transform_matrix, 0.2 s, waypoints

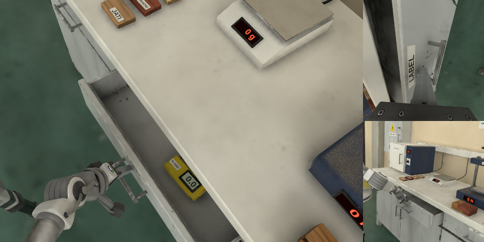R 136 447 758, -18 59 -78, 0 -80 -60, 0. Camera 447 345 1632, -35 31 -88, 57 82 5
matrix: 0.983 -0.003 -0.183 0.136 0.108 -0.797 0.594 0.447 -0.147 -0.603 -0.784 0.758; gripper: 0.000

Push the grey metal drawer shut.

matrix: 0.984 -0.001 -0.180 0.137 0.112 -0.782 0.613 0.497 -0.141 -0.623 -0.769 0.758
